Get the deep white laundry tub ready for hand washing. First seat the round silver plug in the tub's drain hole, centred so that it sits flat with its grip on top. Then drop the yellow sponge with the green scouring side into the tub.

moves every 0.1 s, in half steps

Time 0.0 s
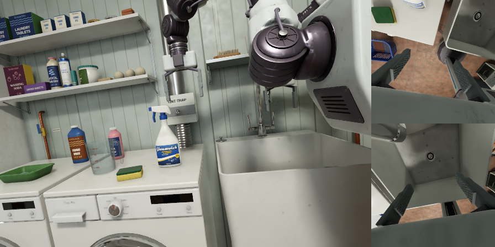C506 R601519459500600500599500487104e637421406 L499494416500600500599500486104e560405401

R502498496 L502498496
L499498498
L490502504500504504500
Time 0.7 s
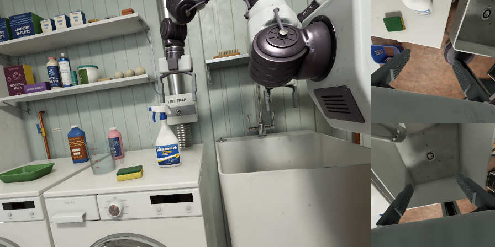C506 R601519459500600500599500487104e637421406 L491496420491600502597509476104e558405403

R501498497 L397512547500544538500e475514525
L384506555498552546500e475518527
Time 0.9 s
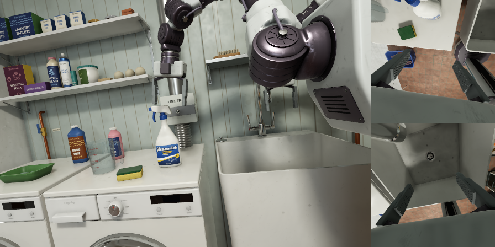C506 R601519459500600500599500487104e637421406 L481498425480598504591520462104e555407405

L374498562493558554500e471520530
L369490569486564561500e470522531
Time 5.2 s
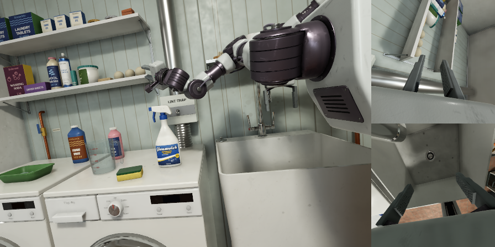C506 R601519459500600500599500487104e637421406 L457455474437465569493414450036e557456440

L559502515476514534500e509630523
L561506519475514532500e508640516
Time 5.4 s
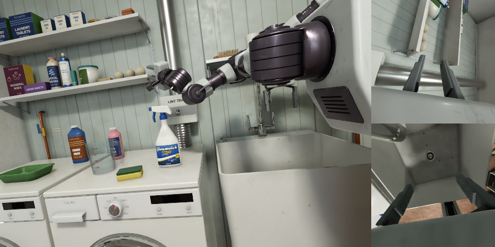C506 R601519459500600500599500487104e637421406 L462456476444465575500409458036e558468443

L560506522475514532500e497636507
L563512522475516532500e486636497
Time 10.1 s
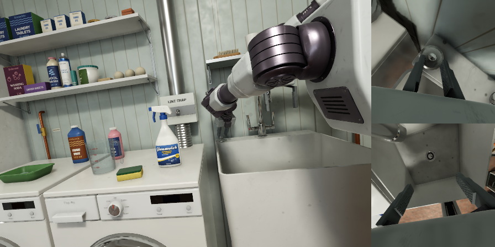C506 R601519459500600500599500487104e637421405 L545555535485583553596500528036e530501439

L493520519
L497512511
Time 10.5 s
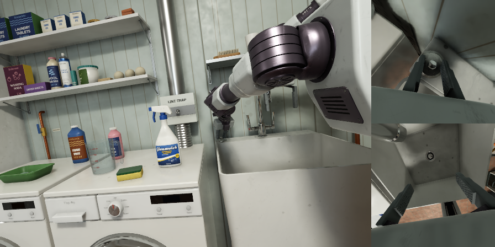C506 R601519459500600500599500487104e637421405 L544559539485583554596500528036e533500440

L501498497
hold
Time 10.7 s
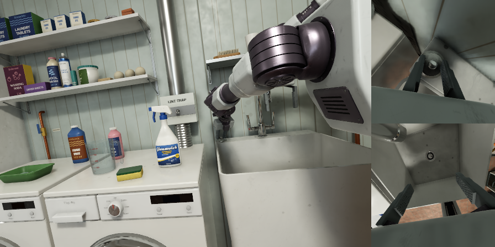C506 R601519459500600500599500487104e637421405 L544559539485583554596500528036e533500440

L502496496
hold
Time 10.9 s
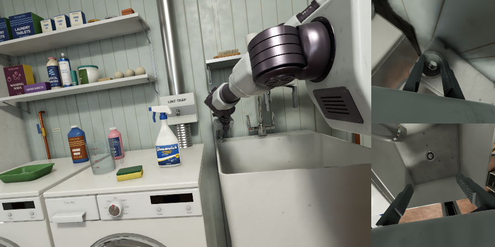C506 R601519459500600500599500487104e637421405 L544559539485583554596500528036e533500440

L501496494502500499464
hold
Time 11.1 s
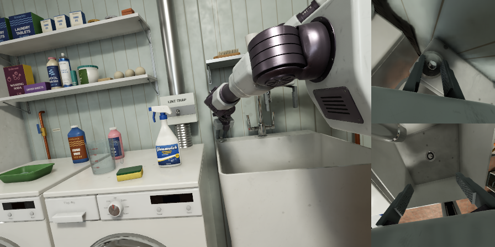C506 R601519459500600500599500487104e637421405 L544559539485583554596500528034e533500440

hold
hold
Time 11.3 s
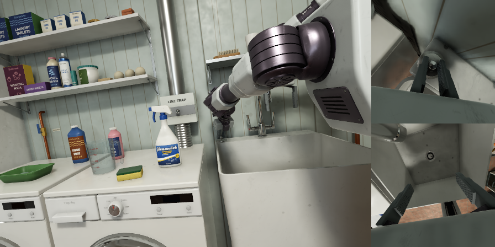C506 R601519459500600500599500487104e637421405 L544559539485583554596499528021e532501440

hold
hold
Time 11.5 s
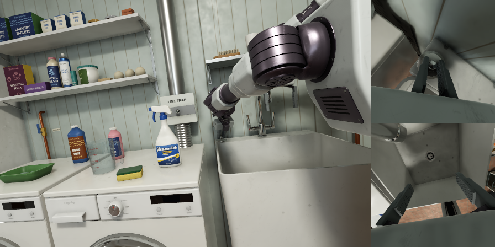C506 R601519459500600500599500487104e637421405 L544559539485583554596499528020e532501440

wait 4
L504498495
hold
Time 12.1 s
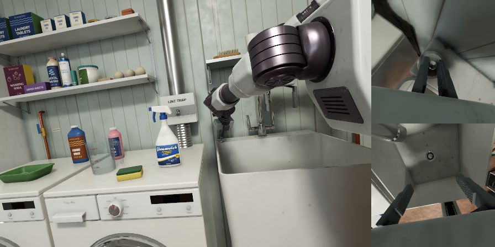C506 R601519459500600500599500487104e637421405 L544559539485583554596499528020e532501440

hold
L507486481500502500500
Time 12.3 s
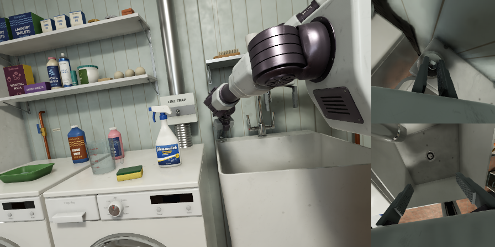C506 R601519459500600500599500487104e637421405 L544559539485583554596499528020e532501440

L514474466500504500500
L521464447500512500500
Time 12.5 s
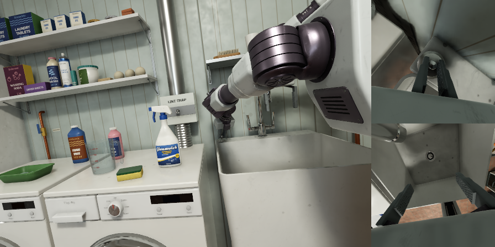C506 R601519459500600500599500487104e637421405 L545557537485582555596499527020e530502439

L531462432500520500500
L537468416498524501500
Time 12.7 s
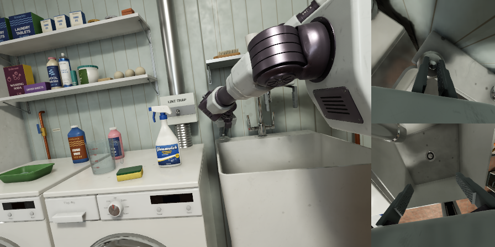C506 R601519459500600500599500487104e637421405 L548554531489582556598499521020e525504437

L539478410498522501500e468522482
L538490413498518501500e464498487
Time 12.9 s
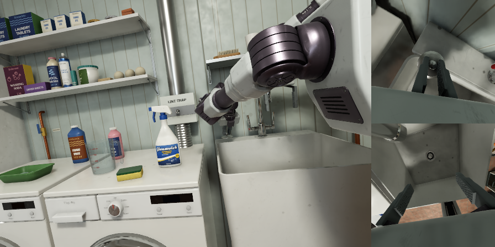C506 R601519459500600500599500487104e637421405 L551551522493582557599500513020e522507435

L532500422497512499500e454472491
L519504446497506499500e466472495
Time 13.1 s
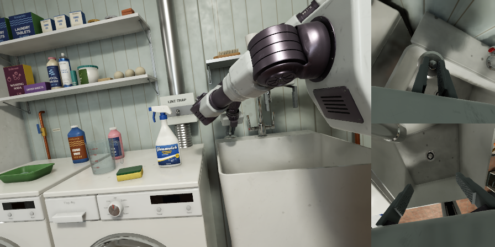C506 R601519459500600500599500487104e637421405 L555551515495582557600500508020e517505434

L507504472e485484498
L502500492497502499500e498496501
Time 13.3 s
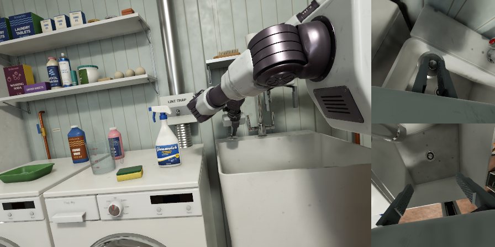C506 R601519459500600500599500487104e637421406 L555552512496582557600500507020e515503434

hold
hold
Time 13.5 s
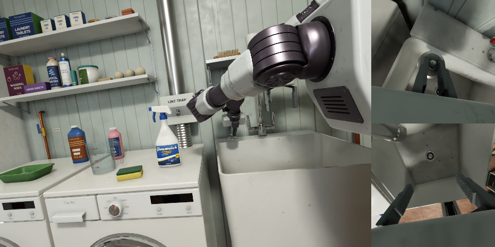C506 R601519459500600500599500487104e637421406 L555552512497583556600499507020e515503434

hold
hold
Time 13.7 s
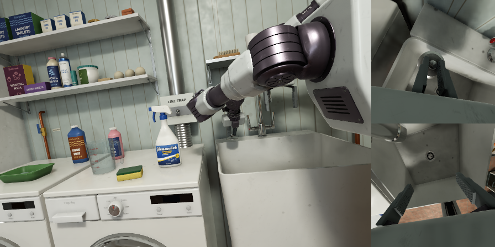C506 R601519459500600500599500487104e637421405 L555552512497583556600499507020e515503434

L514510461500504500500e481496493
L525526423500508500500e466490486
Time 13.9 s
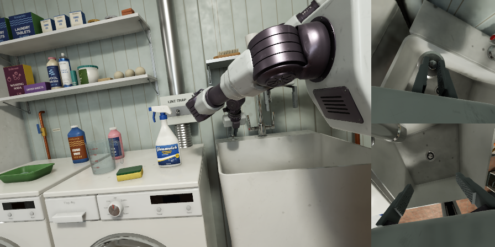C506 R601519459500600500599500487104e637421405 L557553508497583556600499505020e514503433

L532544396501508502500e459490483
L532556396500508500500e473492486
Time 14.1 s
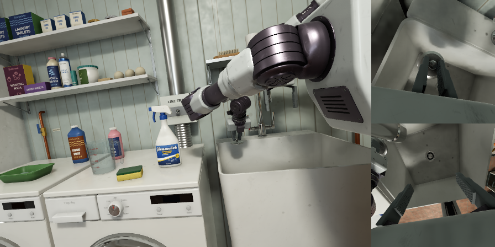C506 R601519459500600500599500487104e637421405 L559556501498582557600500503020e510501431

L532572400e485504491
L532582407497504499500e496526490
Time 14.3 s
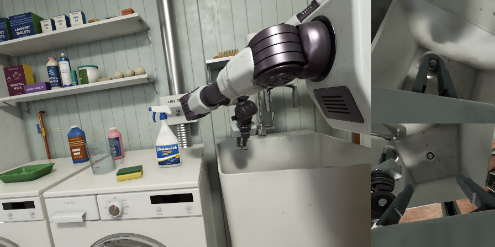C506 R601519459500600500599500487104e637421406 L563565489500582557600500501020e507501430

L536590417e511548491
L538592425
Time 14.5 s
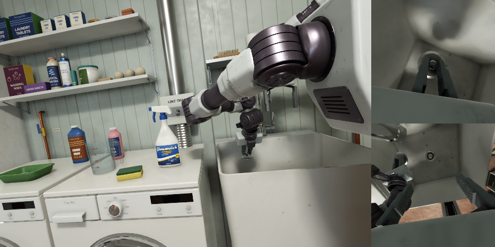C506 R601519459500600500599500487104e637421405 L566574482500583556600499501020e508505430

L545594432500498500500
L552592440
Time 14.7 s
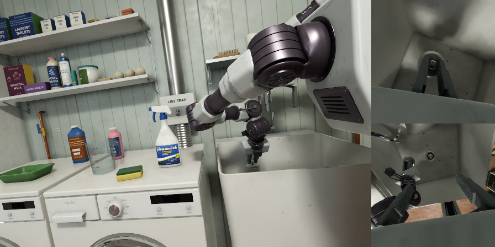C506 R601519459500600500599500487104e637421406 L570584475500583556600499501020e511512429

L560590449
L566590455500498500500
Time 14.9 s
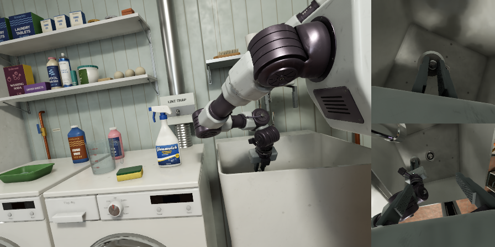C506 R601519459500600500599500487104e637421405 L576593471499583556600500502020e516519428

L573590462
L578588471500498500500
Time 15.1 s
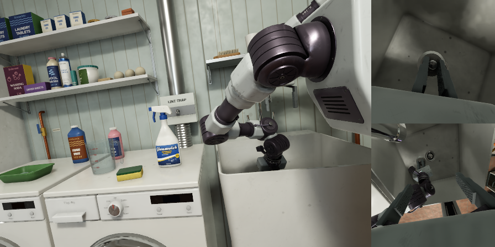C506 R601519459500600500599500487104e637421405 L583602468499583556600500503020e522526426

L577586480
L573582488
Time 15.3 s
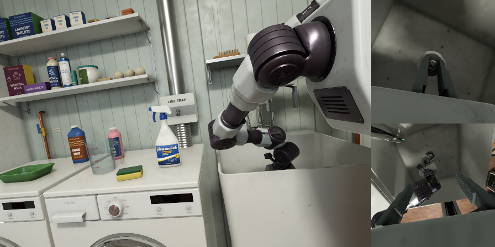C506 R601519459500600500599500487104e637421405 L589609466498583556600500504020e529531425

L558570495502500499500
L542552500
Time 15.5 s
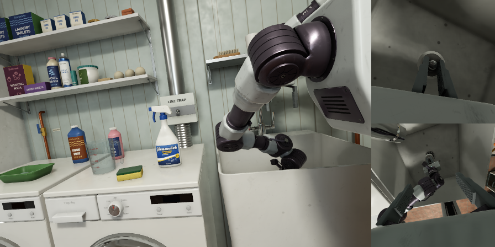C506 R601519459500600500599500487104e637421405 L596618466498583556600500504020e535533425

L523528502
hold
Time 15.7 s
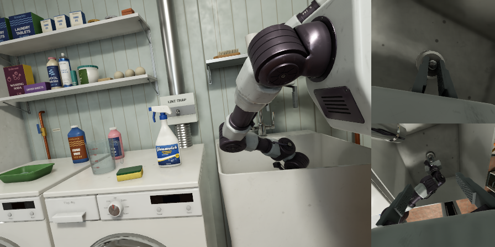C506 R601519459500600500599500487104e637421405 L597620466498583556600500504020e538534425

hold
hold
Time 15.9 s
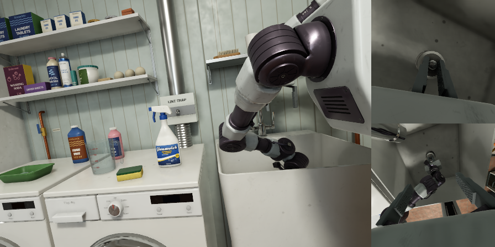C506 R601519459500600500599500487104e637421405 L597620466498583556600500504020e538534425

hold
L502498499
L501498502
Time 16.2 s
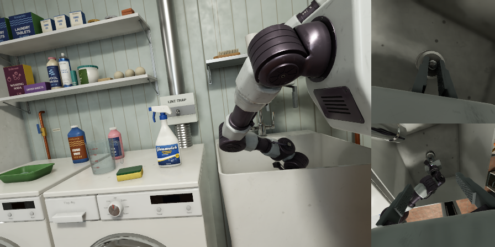C506 R601519459500600500599500487104e637421405 L597620466498583556600500504020e538534425

hold
hold
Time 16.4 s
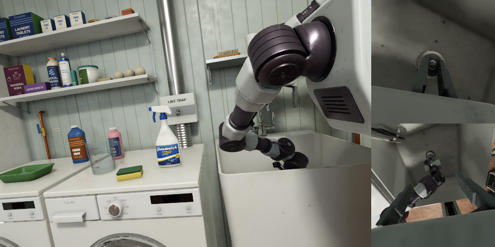C506 R601519459500600500599500487104e637421405 L597620467498583556600500504020e538534425

hold
L499522498
L497546499
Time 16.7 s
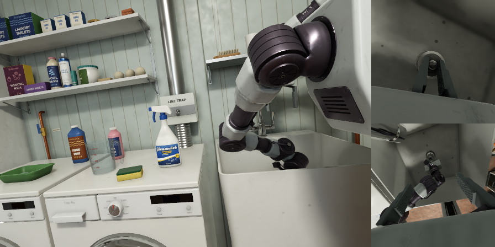C506 R601519459500600500599500487104e637421406 L597620467498583556600499504020e538534425

L497566502e527508498
L499562503e530510496
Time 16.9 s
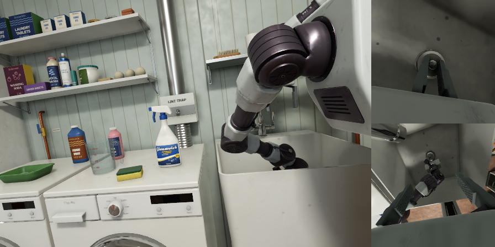C506 R601519459500600500599500487104e637421405 L597628467498583556600500504020e540535424

L498550501e526510493
L501534497
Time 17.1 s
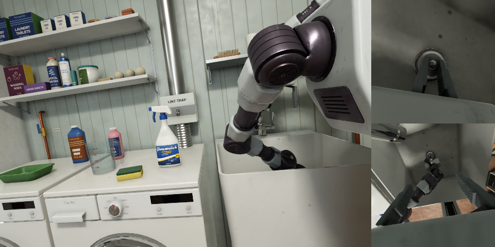C506 R601519459500600500599500487104e637421406 L597634468498583556600500504020e543536424

L501522497
L501516497
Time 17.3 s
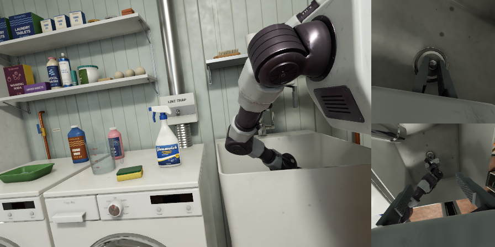C506 R601519459500600500599500487104e637421406 L597636468498583556600500504020e544537423

L501508497
hold
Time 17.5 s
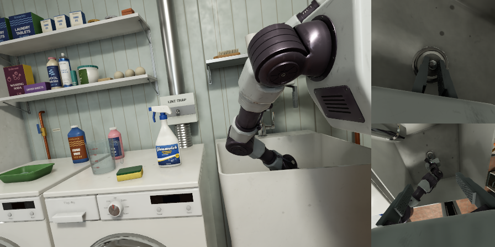C506 R601519459500600500599500487104e637421406 L597637468498583556600499504020e544537423

hold
L499504498500500500540
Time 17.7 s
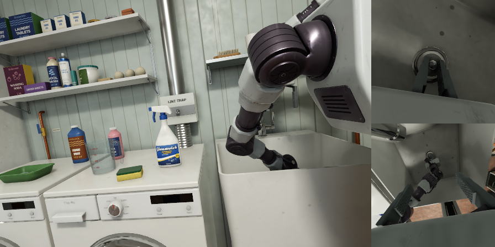C506 R601519459500600500599500487104e637421406 L597637468498583556600500504020e545537423

L499504498500500500540
L499498498500500500540
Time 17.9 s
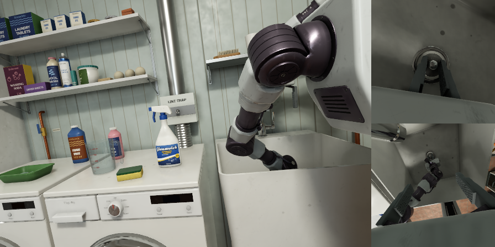C506 R601519459500600500599500487104e637421406 L597638468498583556600500504030e545538423

L501490497500500500540
L501466497500500500540
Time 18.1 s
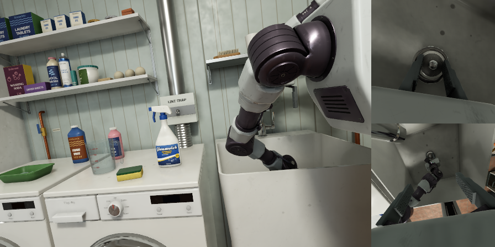C506 R601519459500600500599500487104e637421406 L597637467499583556600499504047e544537423

L501442494500502500538
L497414492497506495500e449468520
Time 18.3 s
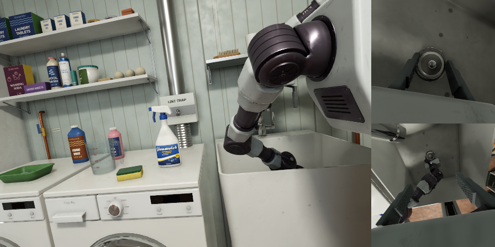C506 R601519459500600500599500487104e637421406 L597634467499583556600499503061e541536424

L492400486493512493500e431456521
L482386483489518490500e417448518
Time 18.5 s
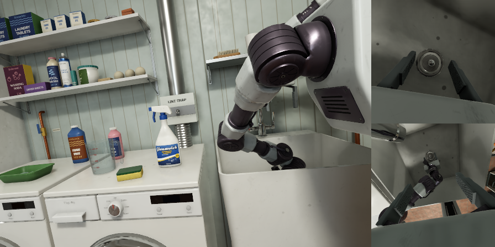C506 R601519459500600500599500487104e637421406 L596623466503584554600497500083e535532426

L475388475486522490500e414444513
L467388473488522488500e414438509
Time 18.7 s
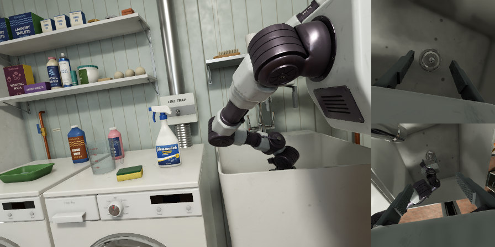C506 R601519459500600500599500487104e637421406 L594612464510586550599493492085e526527427

L462392472489522490500e416434505
L455392469490522492500e417430499
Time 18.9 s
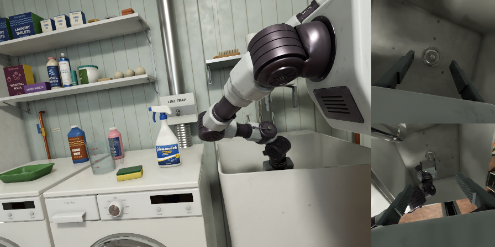C506 R601519459500600500599500487104e637421406 L591604462515587548599490487085e517520427

L450396468491522494500e418428492
L443400465491520494500
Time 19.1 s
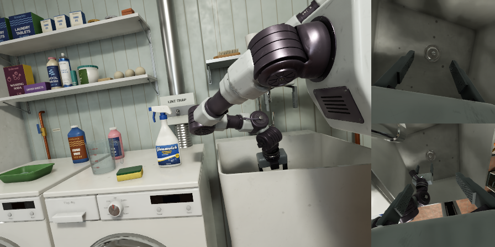C506 R601519459500600500599500487104e637421406 L585591458522588543597486478085e509514427

L440402464492520495500
L434406461492520495500
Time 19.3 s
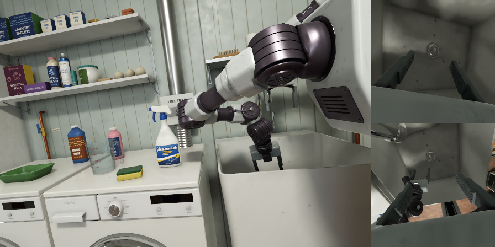C506 R601519459500600500599500487104e637421406 L579582455527588539595483473085e501507424

L429408461493520497500
L425412462493520497500
